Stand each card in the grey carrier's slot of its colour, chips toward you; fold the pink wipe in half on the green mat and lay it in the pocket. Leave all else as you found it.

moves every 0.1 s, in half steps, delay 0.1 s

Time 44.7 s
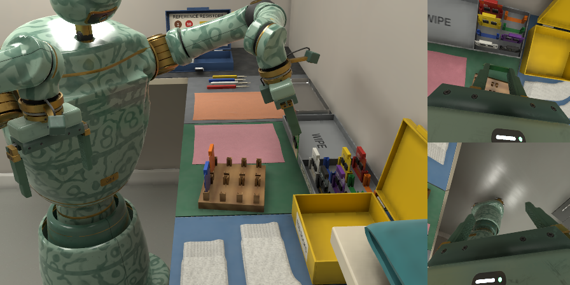C527 R429607418500600500431500428110e361565398 L549609475535594500499500400039e532562547

L598500473498496500500
L594500475498496498500
L584502478
L568506481
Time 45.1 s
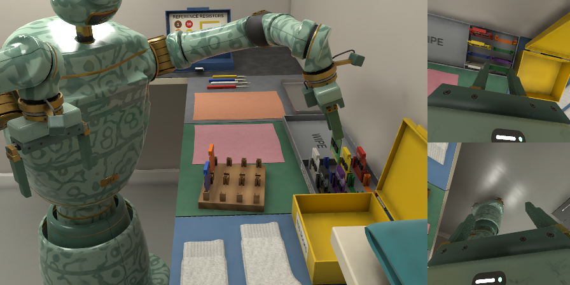C527 R429607418500600500431500428110e361565398 L570610469533594501503501400039e532568537

L547520487
L527536492
L512552495
L504554498500500500500
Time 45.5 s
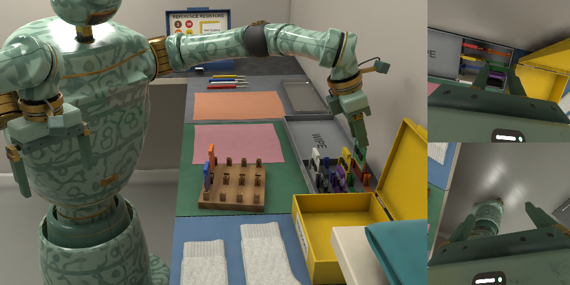C527 R429607418500600500431500428110e361565398 L581614466534594501503500400039e530573530

L500534502
hold
hold
L498498500
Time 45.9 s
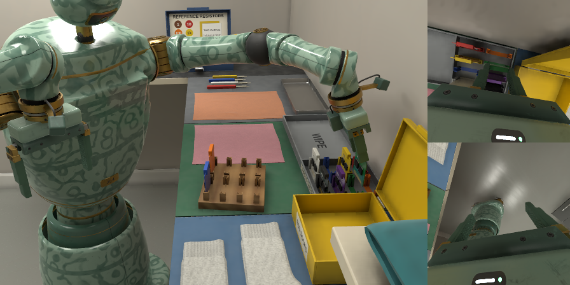C527 R429607418500600500431500428110e361565398 L582622466534594501503500400039e531577530

L498502500
L496514500496502500500
L494526500494502500500
L496530502
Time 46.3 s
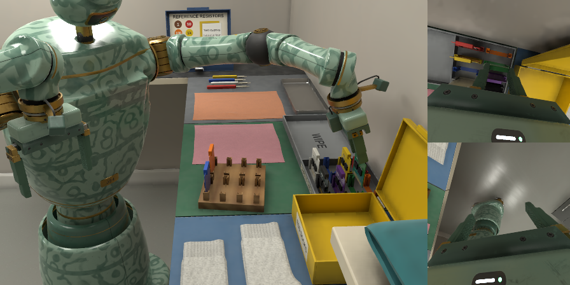C527 R429607418500600500431500428110e361565398 L581623466534594500503500400039e532578531

L498528502
L498526500498500502500
L498524500
L498518500
